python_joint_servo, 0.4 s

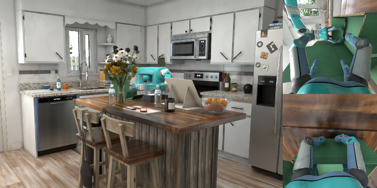R joints 103 37 -106 91 -72 62 112, 471 -111 965, 0 -1 -100, -71 71 -1, 55, tips 0 -24 123, 26 0 123, 0 45 123, -45 0 123. L joints 44 55 -50 98 -30 44 138, 455 98 1050, 1 -99 -12, -69 8 -72, 97, tips 0 56 123, 56 0 123, 0 -55 123, -55 0 123. Torso joints 489. Base. Camera 2311 2411 1340, -65 -75 -12, -75 66 0
right.servo_j([1.797, 0.646, -1.859, 1.594, -1.258, 1.089, 1.948])
right.gripper.move(0.055)
right.move_thumb(0.000, -0.024, 0.123)
right.move_index(0.026, 0.000, 0.123)
right.move_middle(0.000, 0.045, 0.123)
right.move_ring(-0.045, 0.000, 0.123)
left.servo_j([0.776, 0.953, -0.875, 1.708, -0.528, 0.769, 2.412])
left.gripper.move(0.097)
left.move_thumb(0.000, 0.056, 0.123)
left.move_index(0.056, 0.000, 0.123)
left.move_middle(0.000, -0.055, 0.123)
left.move_ring(-0.055, 0.000, 0.123)
torso.move(0.489)
base.move(0.000, 0.000, 0.000)

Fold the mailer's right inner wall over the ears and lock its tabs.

right.servo_j([1.791, 0.654, -1.863, 1.597, -1.263, 1.085, 1.943])
right.gripper.move(0.048)
right.move_thumb(0.000, -0.016, 0.123)
right.move_index(0.019, 0.000, 0.123)
left.servo_j([0.767, 0.946, -0.876, 1.702, -0.527, 0.772, 2.405])
left.gripper.move(0.101)
left.move_thumb(0.000, 0.059, 0.123)
left.move_index(0.055, 0.000, 0.124)
left.move_ring(-0.059, 0.000, 0.122)
